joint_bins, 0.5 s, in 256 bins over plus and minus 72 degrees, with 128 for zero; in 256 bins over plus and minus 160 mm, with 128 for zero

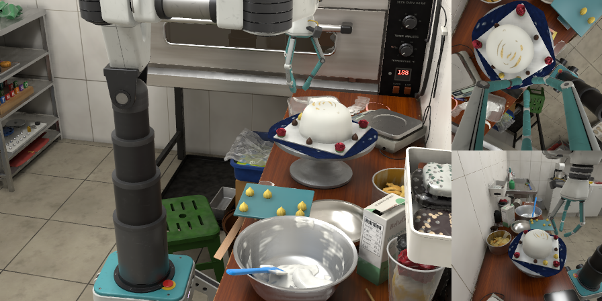R joints 92 20 -91 95 -89 89 72, 462 44 1048, 0 0 -100, -100 -5 0, 26, tips 0 -19 199, 17 10 200, -17 9 200. Torso joints 447. Base. Camera 475 -1476 1628, -12 88 -46, 99 13 -1

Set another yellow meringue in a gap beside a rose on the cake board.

122 158 125 148 121 124 115 37 128 128 128 128 128 128 128 128 128 128 128 128 128
